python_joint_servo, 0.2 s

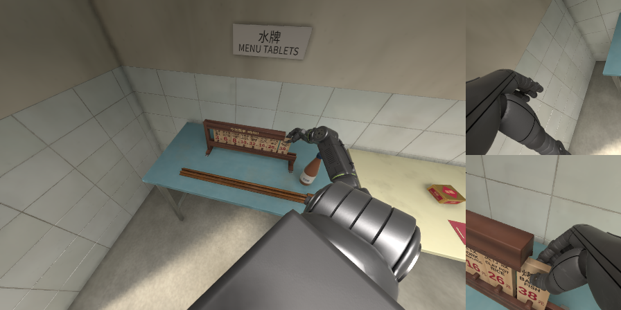R joints -12 44 43 76 66 -51 11, 410 -650 182, 46 32 -83, 66 -75 7, 8, tips 12 29 105, 17 50 106, 4 49 106, -11 47 102, -23 44 92. L joints -4 129 36 114 113 -69 45, 434 249 591, 0 0 -100, -100 0 0, 81, tips 13 10 103, 18 -89 104, 3 -90 105, -11 -90 102, -24 -88 86. Torso joints 731. Base. Head -39 47. Camera 113 -50 718, 53 -43 -73, -62 -78 0
right.servo_j([-0.214, 0.765, 0.746, 1.328, 1.158, -0.895, 0.192])
right.gripper.move(0.008)
right.move_thumb(0.012, 0.029, 0.105)
right.move_index(0.017, 0.050, 0.106)
right.move_middle(0.004, 0.049, 0.106)
right.move_ring(-0.011, 0.047, 0.102)
right.move_little(-0.023, 0.044, 0.092)
left.servo_j([-0.065, 2.258, 0.630, 1.987, 1.974, -1.202, 0.779])
left.gripper.move(0.081)
left.move_thumb(0.013, 0.010, 0.103)
left.move_index(0.018, -0.089, 0.104)
left.move_middle(0.003, -0.090, 0.105)
left.move_ring(-0.011, -0.090, 0.102)
left.move_little(-0.024, -0.088, 0.086)
torso.move(0.731)
base.move(0.000, 0.000, 0.000)
head.move(-0.673, 0.819)

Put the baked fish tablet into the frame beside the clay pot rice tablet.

right.servo_j([-0.214, 0.762, 0.744, 1.330, 1.156, -0.893, 0.194])
right.gripper.move(0.010)
right.move_thumb(0.012, 0.027, 0.105)
right.move_index(0.017, 0.052, 0.106)
right.move_middle(0.004, 0.051, 0.106)
right.move_ring(-0.011, 0.049, 0.102)
right.move_little(-0.023, 0.047, 0.092)
